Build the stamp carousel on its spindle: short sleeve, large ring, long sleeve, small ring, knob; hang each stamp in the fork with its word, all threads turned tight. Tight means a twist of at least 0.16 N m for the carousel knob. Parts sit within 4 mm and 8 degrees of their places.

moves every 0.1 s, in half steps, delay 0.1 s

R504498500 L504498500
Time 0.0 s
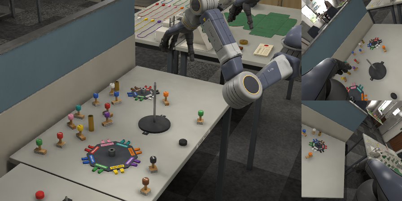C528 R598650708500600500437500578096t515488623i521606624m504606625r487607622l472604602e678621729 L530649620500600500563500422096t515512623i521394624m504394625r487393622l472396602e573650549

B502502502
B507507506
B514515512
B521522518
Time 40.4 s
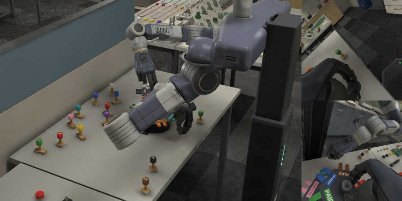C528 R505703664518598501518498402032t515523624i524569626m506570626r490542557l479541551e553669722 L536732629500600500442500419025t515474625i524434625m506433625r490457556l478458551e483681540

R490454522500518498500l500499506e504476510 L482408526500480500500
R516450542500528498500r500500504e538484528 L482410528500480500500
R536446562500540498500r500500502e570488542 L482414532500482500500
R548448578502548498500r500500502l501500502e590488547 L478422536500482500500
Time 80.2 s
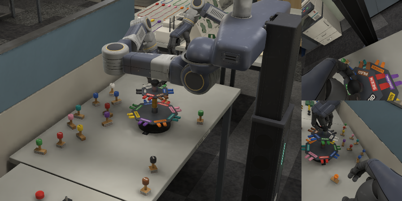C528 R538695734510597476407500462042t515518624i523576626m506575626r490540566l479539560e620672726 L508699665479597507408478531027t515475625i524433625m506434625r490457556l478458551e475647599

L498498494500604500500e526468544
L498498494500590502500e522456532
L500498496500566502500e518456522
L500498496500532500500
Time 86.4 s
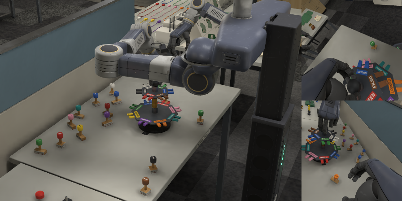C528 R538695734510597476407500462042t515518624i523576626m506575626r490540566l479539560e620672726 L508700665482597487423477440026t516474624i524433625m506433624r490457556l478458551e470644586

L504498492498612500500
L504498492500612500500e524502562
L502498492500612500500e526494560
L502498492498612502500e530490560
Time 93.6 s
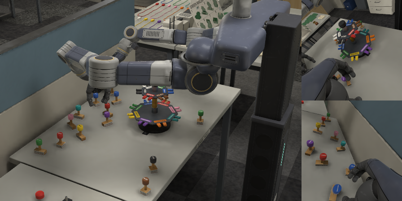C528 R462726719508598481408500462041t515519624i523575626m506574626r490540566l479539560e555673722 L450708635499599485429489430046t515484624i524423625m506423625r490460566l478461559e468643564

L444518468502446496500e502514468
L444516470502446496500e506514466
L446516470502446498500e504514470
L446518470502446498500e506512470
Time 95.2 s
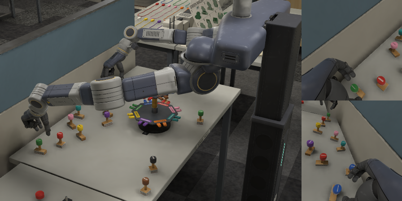C528 R462726718508598481408500462041t515519624i523575626m506574626r490540566l479539560e555673722 L401724609515598514575498434046t515484624i524423625m506423625r490460566l478461559e473650541

L468510480502464502500e494488514
L480506488502476502500
L492500494
hold
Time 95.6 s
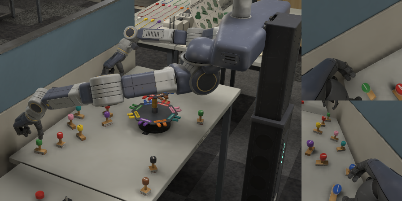C528 R461726718508598481408500462041t515519624i523575626m506574626r490540566l479539560e555673722 L394727605510598519589500454046t515484624i524423625m506423625r490460566l478461559e473648543

hold
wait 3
R504498502 L504498502
hold
hold
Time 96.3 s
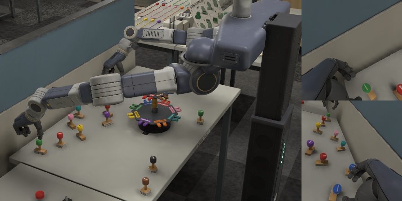C528 R462726719508598481408500462041t515519624i523575626m506574626r490540566l479539560e555673722 L394726605510598519588500453046t515484624i524423625m506423625r490460566l478461559e473648543

L506502502i500501500m500501500
L510520512500498500500t500495500i500505500m500505500
L514538522
L516544524i500505500m500505500
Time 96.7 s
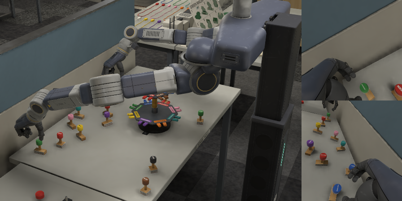C528 R462726719508598481408500462041t515519624i523575626m506574626r490540566l479539560e555673722 L395730607510598519589500454040t515481624i524426625m506426625r490460566l478461559e472648543

L514540518t500496500i500505500m500505500
L508522510i500505500m500505500
Lt500497500i500505500m501505500
Lt499496500i500505500m501505500
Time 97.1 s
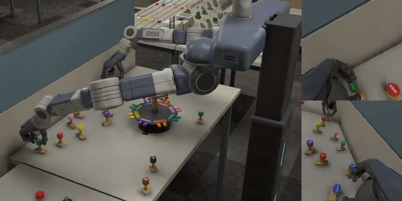C528 R462726719508598481408500462041t515519624i523575626m506574626r490540566l479539560e555673722 L397737610510598519589500454030t516477624i524432625m506432625r490460566l478461559e472653546

L504498500i500505500m500505500
Lt500496500i500505500m500505500
Lt500496500i500505500m500506500
Lt500498500i500505500m500501500
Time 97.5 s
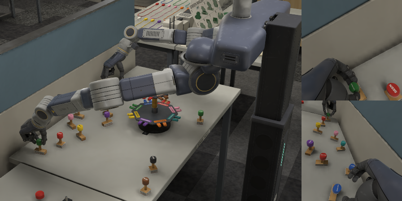C528 R462726719508598481408500462041t515519624i523575626m506574626r490540566l479539560e555673722 L397737610510598519589500454020t515473624i524439626m506438626r490460566l478461559e472653546

Li500501500m500502499
Lt501493498i499502499m500504498r500500499l501500499
Lt501488497i499504498m499506497r500500497l501499497
Lt501486496i499506498m499507497
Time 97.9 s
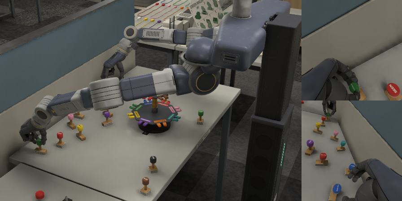C528 R462726719508598481408500462041t515519624i523575626m506574626r490540566l479539560e555673722 L397737610510598519589500454018t515472624i524440626m507439626r490460565l479461559e472653546

L502494500r500500497l501500497
L502476500i499506498r500500497l500500498
L502458500m500507497r500500497l500500498e498472500
L504452500r500500497l500500498e498464500
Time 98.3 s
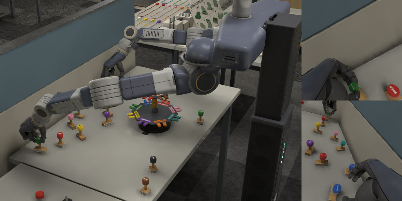C528 R462726719508598481408500462041t515519624i523575626m506574626r490540566l479539560e555673722 L397734610509598519589500454017t515471624i524440625m506439625r490460561l479461555e472652546

L504456500
L504474500r500499497l500499498
hold
L502498500
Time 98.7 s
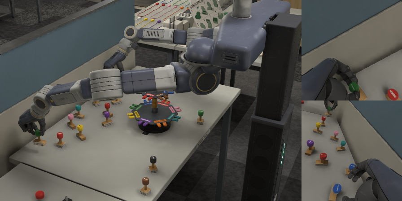C528 R462726719508598481408500462041t515519624i523575626m506574626r490540566l479539560e555673722 L397727610509598519589500454017t515471624i524441625m506439625r490460558l479460553e472645545

Lr500499499l500499499
L504496502500502500500
L514480510500512500500
L526462524500522500500r499499499l500499499
L544444540500534502500
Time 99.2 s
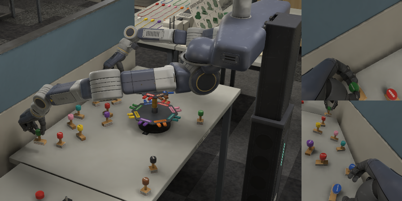C528 R462726719508598481408500462041t515519624i523575626m506574626r490540566l479539560e555673722 L398725611510598518587500451017t515471624i524441625m506439625r490459557l478459552e472645544

L560434554500546502500e500484500
L570442566502552502500e498490508
L578458576502554502500e494502518
L583476583502554500500e488514532
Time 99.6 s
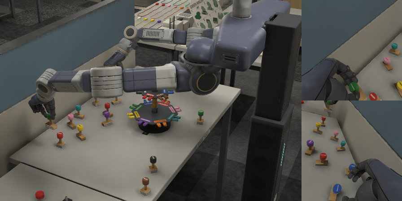C528 R462726719508598481408500462041t515519624i523575626m506574626r490540566l479539560e555673722 L412712625515598514563502423017t515471624i524441625m506439625r490458556l478458551e472641544

L587490585502554500500e486522540
L589496585502554500500e486522548
L589498585502552502500e486520556
L589500585502552502500e486522566
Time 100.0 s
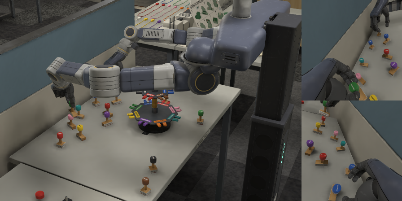C528 R462726719508598481408500462041t515519624i523575626m506574626r490540566l479539560e555673722 L428710641518598508531502405017t515471624i524441625m506439625r490458556l478458551e470644550

L589498585502552500500e490520574
L589500585502552500500e491522588
L587502585502554500500t499488497m500507498r500499500e499520594
L585510583502554500500
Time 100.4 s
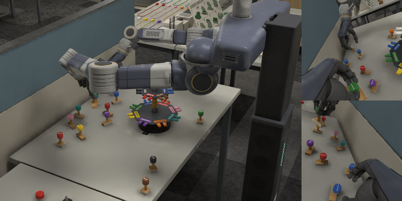C528 R462726719508598481408500462041t515519624i523575626m506574626r490540566l479539560e555673722 L448710660519598502491504400017t515471624i524441625m506439625r490458556l478458551e468648565

L584524579502552500500
L576544570502550500500
L566558558504548500500
L558560538502540500500e539536592
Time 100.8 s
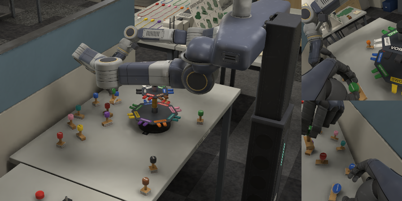C528 R462726719508598481408500462041t515519624i523575626m506574626r490540566l479539560e555673722 L465716677519598495453505412017t514471624i524441625m506439626r490457556l478458551e472655589

R502498498 L550552520502528500500e530526564
L542538502502514500500t502487497
L536526488
L520512486500500500500
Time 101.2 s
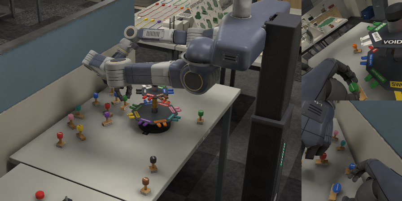C528 R462726719508598481408500462041t515519624i523575626m506574626r490540566l479539560e555673722 L477727683518598492434506425017t514471624i524441625m506439626r490457556l478458551e477661601

L506502492
hold
hold
hold
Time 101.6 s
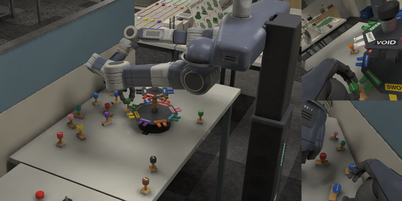C528 R462726719508598481408500462041t515519624i523575626m506574626r490540566l479539560e555673722 L479729682518598492434506425017t515471624i524441625m506439626r490457556l478458551e476662599

hold
L500498494
hold
hold
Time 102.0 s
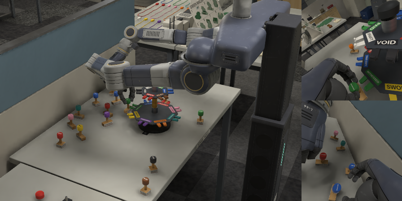C528 R462726719508598481408500462041t515519624i523575626m506574626r490540566l479539560e555673722 L479729681518598492434506425017t515471624i524441625m506439626r490457556l478458551e476662599

hold
R508520486t500505500i500494500m500494500 L504498494498498504500
R512542474 L510498490496494506500
R512548472i500494500m500494500 L516496488496494506500
R510538476t500504500i500494500m500494500 L522496486496496504500
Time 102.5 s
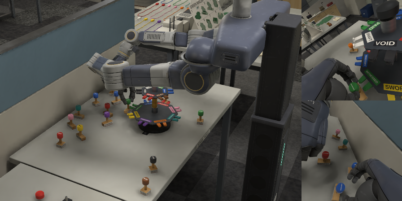C528 R463731717508598481408500462033t515522624i523570626m506570626r490540566l479539560e557676721 L480729681516598491436503424017t515471624i524441625m506439626r490457556l478458551e475661597

R508522486t500504500i500494500m500494500 L524498484
Rt500504500i500494500m500494500 L526500484
Rt500504500i500494500m500494500 L518502486500496500500
Rt500505500i500494500m500494500 L514506488
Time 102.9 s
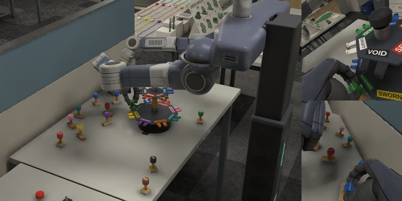C528 R464737714508598481408500462021t515527624i523563626m506563626r490540566l479539560e558680720 L484729678514598489437501422017t515471624i524441625m506439626r490457556l478458551e473660592

R502498496t500503499i500498499m500498499 L508506490
Rt501508498i499497498m500497498r500500499l500500499 L506504494e500496504
Rt501513496i499495498m499495497r500500497l500500497 Le502498502
Rt501514496i499494498m499494497
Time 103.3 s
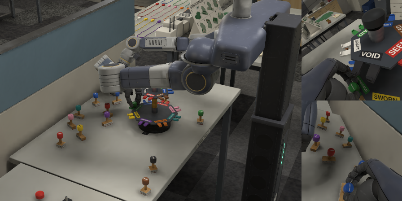C528 R464737714508598481408500462018t515527624i524561625m507560626r490540565l479539560e558680720 L486731676515598489438501421017t515471624i524441625m506439626r490457556l478458551e473660590

Ri499492498m500493497r500500497l501500497
R502494498r500500497l501501497
R502476498 L502498498
R502458498r500500497l500500498
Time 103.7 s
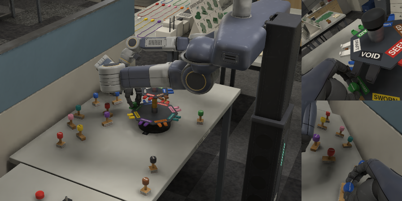C528 R464736714508598481408500462017t515529624i524561626m507560625r490540561l479540555e559679721 L486731676515598489438501421017t515471624i524441625m506439626r490457556l478458551e473660590

R502452498l500500498
R502458498r500501497l500500498
R500474498
R500490498
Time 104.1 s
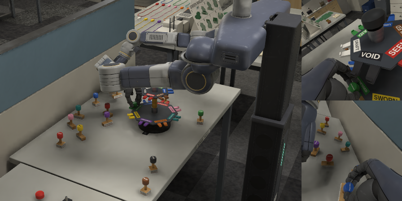C528 R464728714508598481408500462017t515529624i524561626m507560625r491540558l479540553e559676722 L486730676515598489438501421017t515471624i524441625m506439626r490457556l478458551e473660590

Rr499501499l500501499
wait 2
Rr500501499l500501499
hold
R502498496 Lm500508496
hold
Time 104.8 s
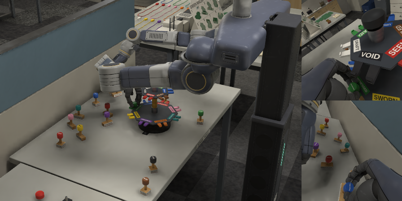C528 R464727714508598481408500462017t515529624i524561626m507560625r490542556l478541551e559676722 L486730676515598489438501421017t515471624i524441625m506439626r490457556l478458551e473660590

hold
R522498492500506500500e524502512 L502496498t501490498i499505499m499506498
R546496484500514500500e556510522 L502494498t500497499i500502499m500502499
R572496476500522500500e588520525 L502492498t500501500i500499500m500499500
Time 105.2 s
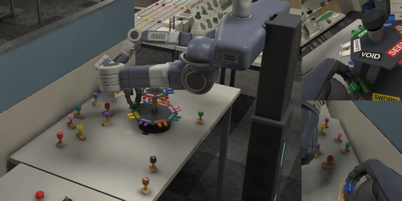C528 R467727712507598481406500465017t515529624i524561626m507560625r490542556l478542551e562676724 L486730676515598489438501421017t515472624i524441625m507439626r490457556l478458551e473660590

R592494471500526500500e606522521 L502490498t500502500i500498500m500498500
R598494469500528500500 L496476502t500503500i500496500m500497500
R590494467500526500500 L486460506500498500500t500504500i500495500m500496500
R574500462500520500500 L474460504500490500500t500509500i500487500m500488500r500502503l500502503e496478504
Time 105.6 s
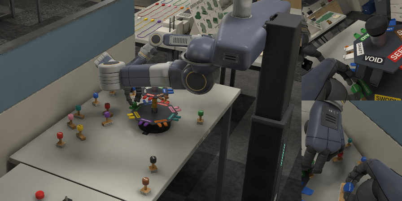C528 R486726707503598480401500484017t515529624i524561626m507560625r490542556l478542551e585681728 L486726677515598489438501421023t515475624i524438625m507436626r490457556l478458551e472659590

R556506460500516498500e554514492 L462470498500482500500t500506500r500502506l501503505e494480488
R536514460e530510492 L450484486500470500500t500503500r500500505l500501503e490488470
R520516464500502498500 L444498478500458498500i499498500r500500503l501501505e488492456
R510510478 L436506472500452500500r500500502
